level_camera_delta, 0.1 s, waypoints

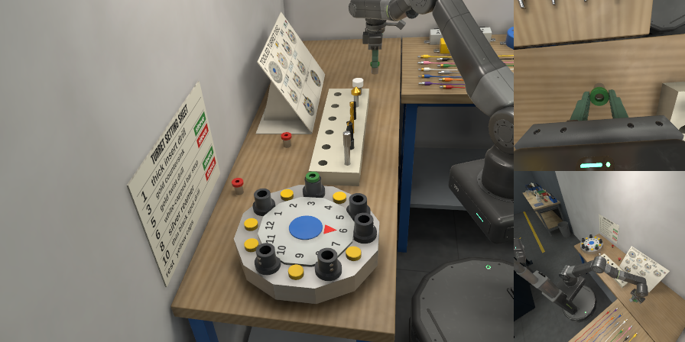R 331 821 1680, -1 100 0, -23 0 -97, 33. Base. Camera 895, -8 60 80, 99 13 0

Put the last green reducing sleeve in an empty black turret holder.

R489442460500500500485 B500500500
